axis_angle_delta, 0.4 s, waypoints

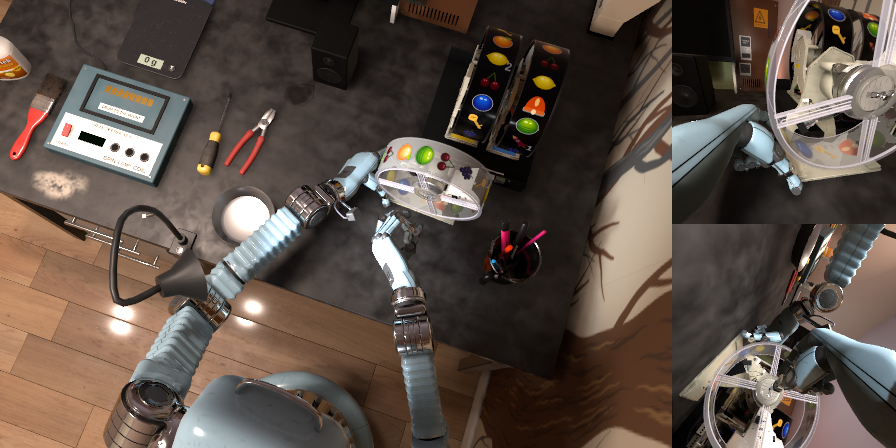R 563 -99 136, 88 -43 -22, 42 90 -8, 0, tips 17 73 126, 17 105 128, 7 68 81, -9 63 72, -20 61 62. L 676 -35 19, -3 -68 -73, -100 5 0, 51, tips 16 -38 127, 16 -141 127, 7 -69 82, -9 -63 72, -20 -61 63. Camera 190 -69 1381, 25 9 -96, 33 -95 0

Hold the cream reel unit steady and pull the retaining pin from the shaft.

right position: 0.0 0.0 0.0; thumb: 0.0 0.0 0.0; index: -0.1 -0.1 0.0; middle: 0.0 0.1 0.1; ring: 0.0 0.0 0.0; little: 0.1 0.0 0.0
left position: 0.0 -0.5 -0.6; rotation: 0.60 -0.27 0.75 0.2; thumb: 0.0 0.0 0.0; index: 0.0 -0.1 0.0; middle: 0.0 0.0 0.0; ring: 0.0 0.0 0.0; little: 0.1 0.0 0.0
